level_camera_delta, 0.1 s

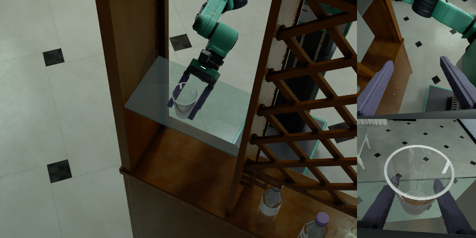R 24 1241 822, -50 50 -70, -81 1 59, 59. L 466 1135 1159, -75 65 12, 15 -1 99, 80. Camera 1695, 1 84 54, 100 -1 0

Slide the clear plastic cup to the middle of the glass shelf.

R503497505500500500499 L500500500
